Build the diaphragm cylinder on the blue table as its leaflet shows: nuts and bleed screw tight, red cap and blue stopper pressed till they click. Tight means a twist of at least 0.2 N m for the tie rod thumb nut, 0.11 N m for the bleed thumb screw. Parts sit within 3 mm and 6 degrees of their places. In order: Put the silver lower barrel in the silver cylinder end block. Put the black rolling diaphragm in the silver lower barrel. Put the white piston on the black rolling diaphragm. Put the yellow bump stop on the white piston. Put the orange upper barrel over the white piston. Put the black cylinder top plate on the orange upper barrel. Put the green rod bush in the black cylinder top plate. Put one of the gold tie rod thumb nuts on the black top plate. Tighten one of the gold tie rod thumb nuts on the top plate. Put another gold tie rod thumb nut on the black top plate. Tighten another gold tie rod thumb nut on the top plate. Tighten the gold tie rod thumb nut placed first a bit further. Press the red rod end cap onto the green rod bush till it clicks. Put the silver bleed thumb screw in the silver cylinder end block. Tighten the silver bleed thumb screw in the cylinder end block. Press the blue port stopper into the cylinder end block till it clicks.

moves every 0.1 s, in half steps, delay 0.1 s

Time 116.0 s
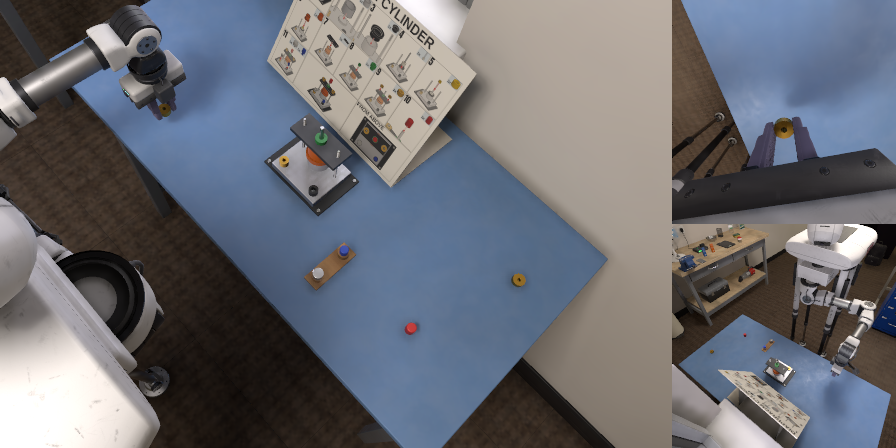C567 R434742410499600500573501568024e368688347

R603460464
R603460466
R603460466
R603460464
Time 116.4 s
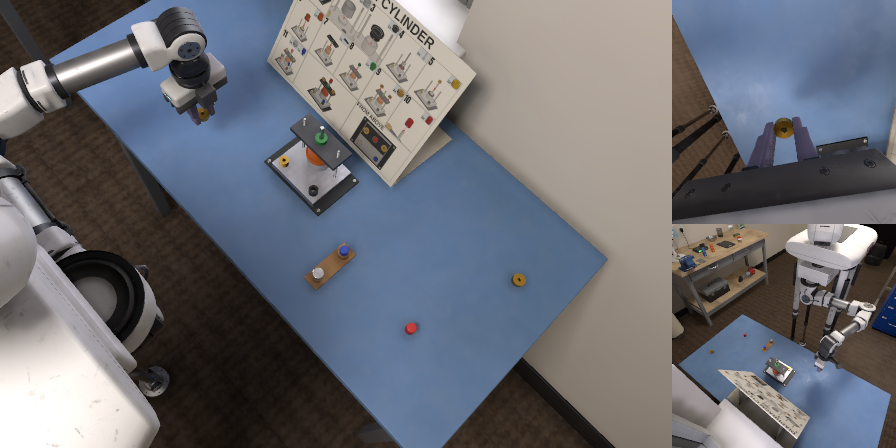C567 R456733403500600500573500568024e376683356

R603460464
R603460464
R603460466
R603458464
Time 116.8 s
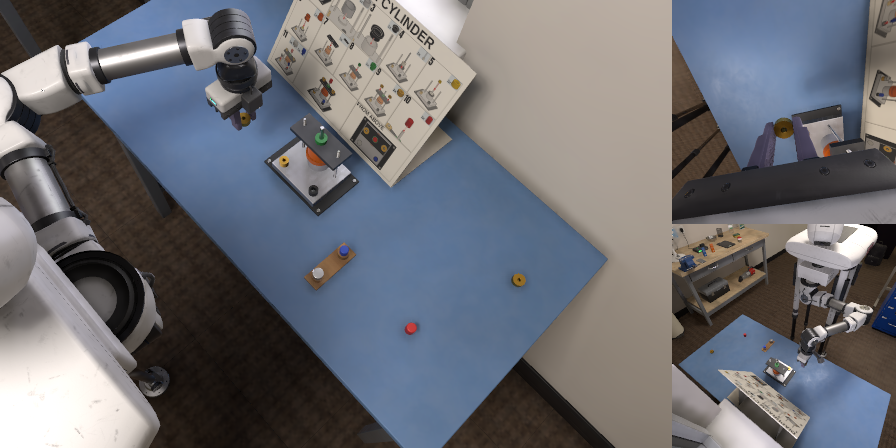C567 R477725396499600500573500569024e390677366

R603460466
R603460464
R603460466
R601462464
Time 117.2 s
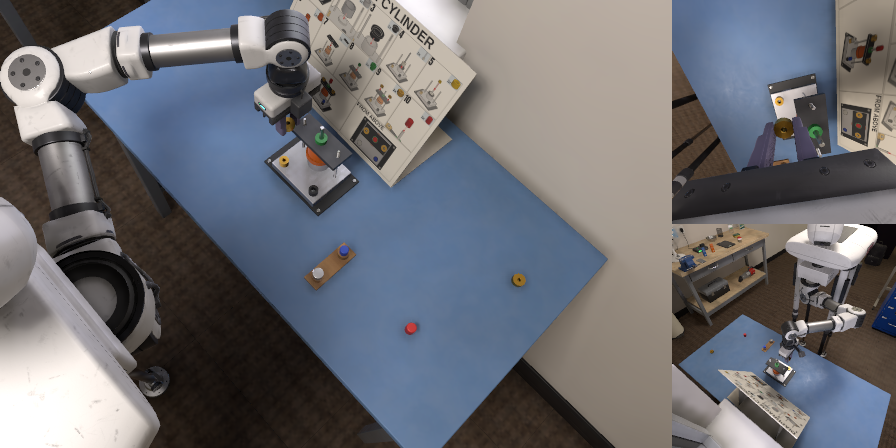C567 R498717389499600500573500569024e407671374

R601472466
R593488468
R562510479
R526528491
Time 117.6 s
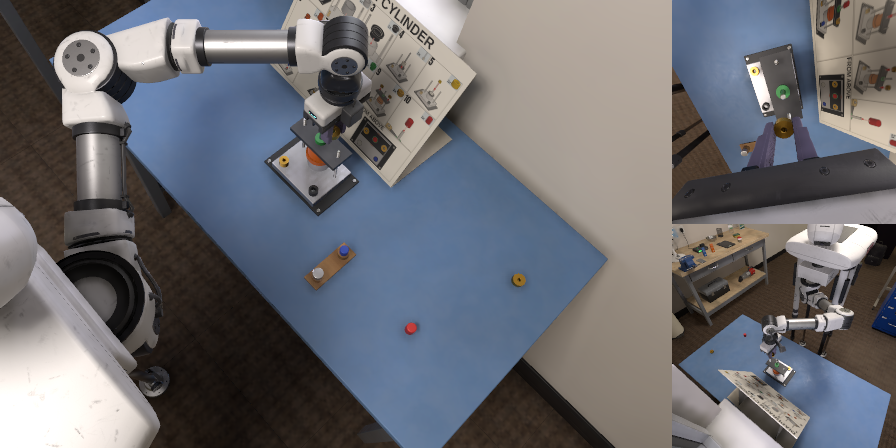C567 R518712382499600500573500569024e427666377

R506526498498500498500
R502516500
R500506500
hold
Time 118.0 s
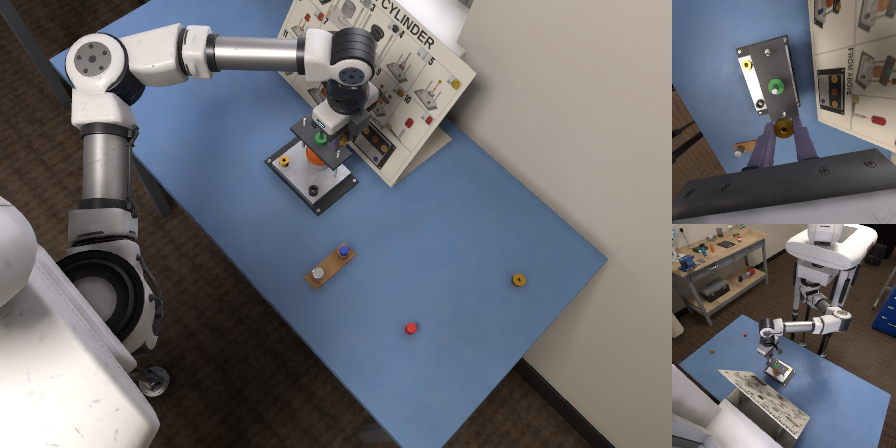C567 R520717381500600499573500569024e430668378

hold
R500500500
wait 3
R500516498e502516504
R500532498
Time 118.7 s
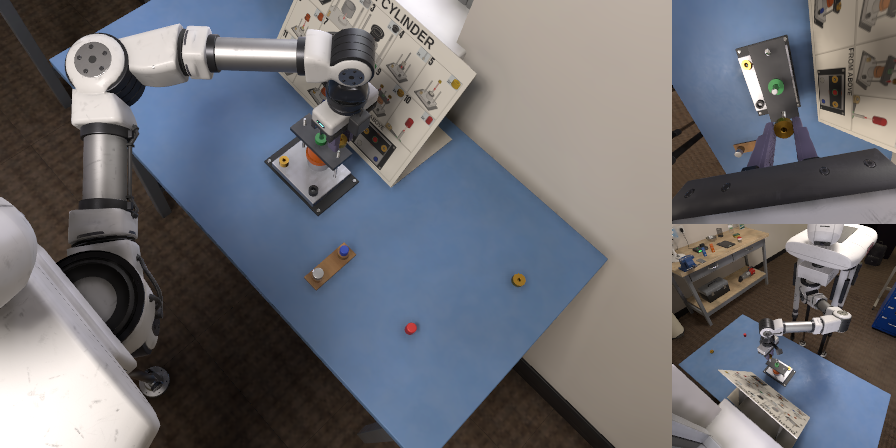C567 R520717381500600499573500569024e430668378

R500538498
R500530500
R500524500
R500520500
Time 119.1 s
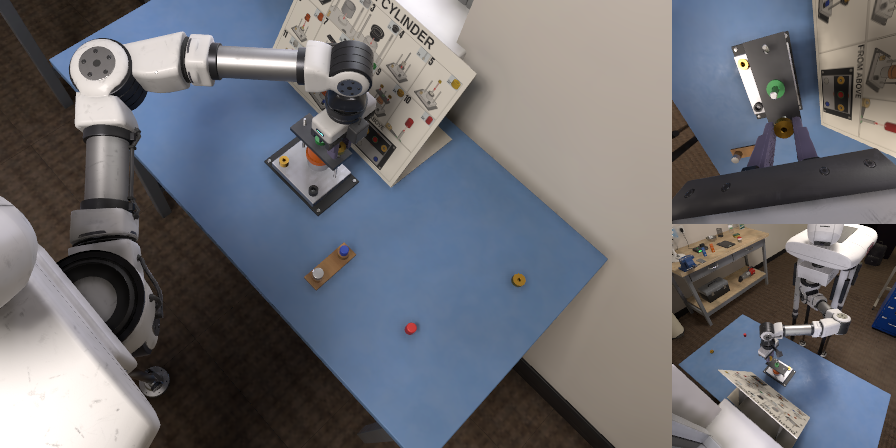C567 R520723381500600499573501569024e430672379

R500518500
R500516500502506500500
R500510500502544500500
R500504500502588500500
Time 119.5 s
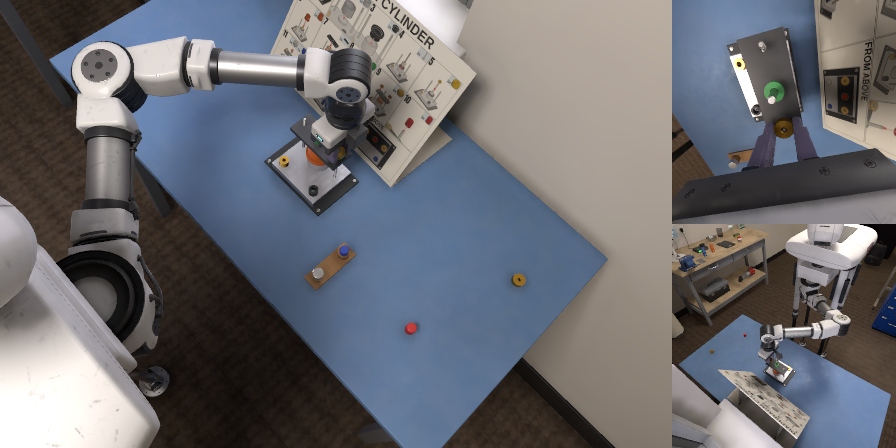C567 R520727381500600500574500568024e429674379

R500504500500612500500
R500504500500616500500
R500504500502616500500
R500504500502616500500
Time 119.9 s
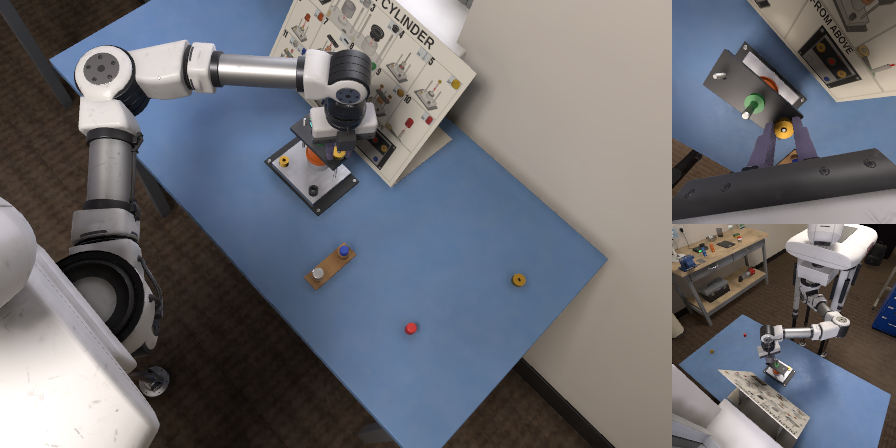C567 R520727381500600500600500505024e430677380

R500504500502616500500
R500504500500612500500
R500504500500594502500
R500504500500570502500
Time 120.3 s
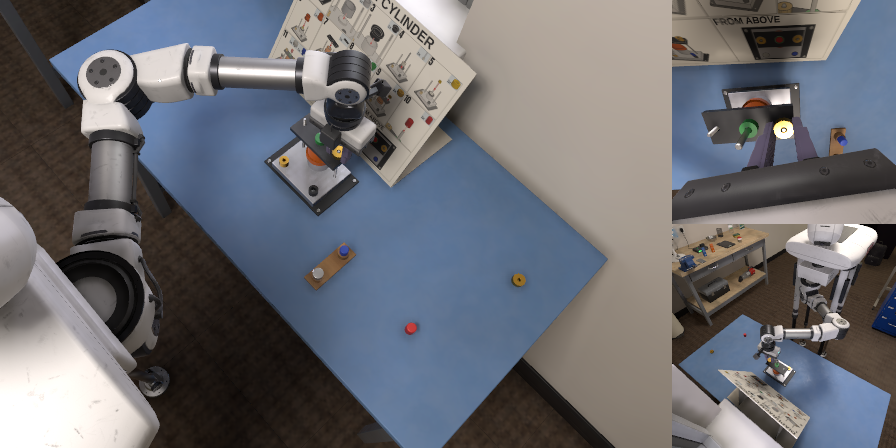C567 R520727381500600500572500431024e430680380

R500504500500540500500
hold
hold
hold
